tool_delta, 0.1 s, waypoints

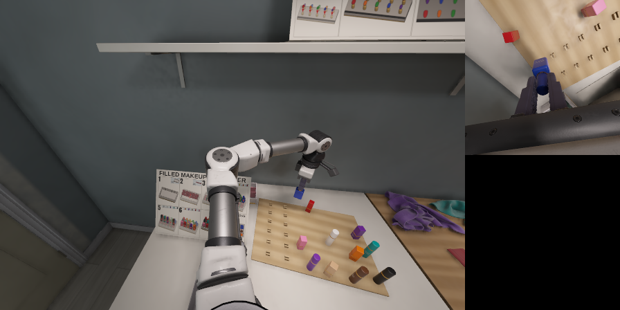R 303 497 479, 0 100 0, -57 0 -82, 17. Base. Camera 711, 0 57 82, 100 0 0

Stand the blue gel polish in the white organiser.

R437493504500500535483 B500501500
